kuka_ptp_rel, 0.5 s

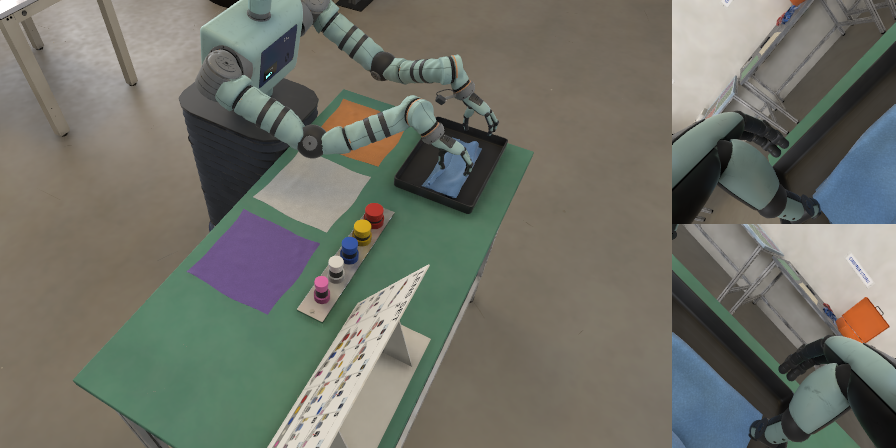R joints 74 11 -24 61 33 -85 61, 727 -38 87, 20 1 -98, 98 1 20, 55, tips 13 6 104, 17 73 105, 4 74 105. L joints 67 15 -6 69 35 -92 48, 726 154 87, 14 1 -99, -99 -2 -14, 58, tips 13 -4 104, 17 -75 105, 3 -74 105. Torso joints 185. Base. Camera 982 -1135 1103, -33 56 -76, 87 50 0

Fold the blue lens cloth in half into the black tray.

R: PTP_REL {A1 3.87, A2 -0.91, A3 1.16, A4 -7.26, A5 2.64, A6 0.45, A7 -2.47}
R: GRIP(42.2)
R: SET_thumb({thumb_x 0.0, thumb_y 3.4, thumb_z 0.2})
R: SET_index({index_x -0.1, index_y -2.9, index_z 0.1})
R: SET_middle({middle_x 0.1, middle_y -3.1, middle_z 0.1})
L: PTP_REL {A1 0.59, A2 -0.08, A3 0.33, A4 -1.03, A5 0.53, A6 -0.34, A7 -0.11}
L: GRIP(51.2)
L: SET_thumb({thumb_x -1.1, thumb_y -0.8, thumb_z 0.0})
L: SET_index({index_x 0.0, index_y 0.8, index_z 0.0})
L: SET_middle({middle_x 0.0, middle_y 0.3, middle_z 0.0})
